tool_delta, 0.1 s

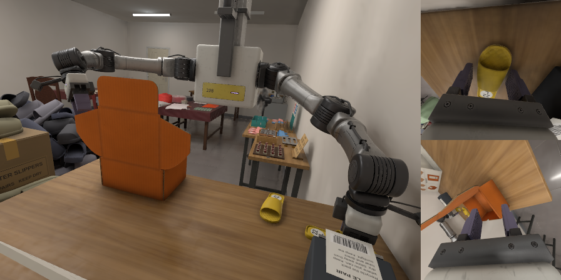R -394 142 671, 38 83 -40, -55 56 62, 40. L 337 329 382, 7 99 11, -51 13 -85, 66. Base. Camera 351, 2 30 95, 100 -8 0

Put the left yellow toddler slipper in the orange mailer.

R500500500 L500500500500500500494 B500500500
